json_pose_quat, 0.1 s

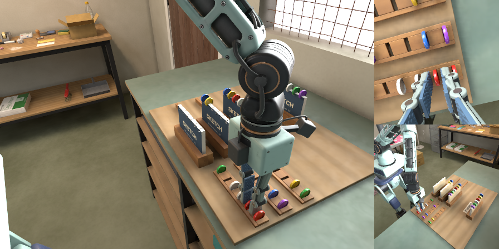R 482 -174 44, 1 0 -100, -19 -98 0, 17. Base. Camera 212 -377 457, 45 70 -56, 81 -58 -7
{"arm": {"position": [0.482, -0.174, 0.044], "rotation": [0.000, -0.995, 0.095, -0.003], "gripper": 0.017}, "base": [0.000, 0.000, 0.000]}

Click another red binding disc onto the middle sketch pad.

{"arm": {"gripper": 0.000}}
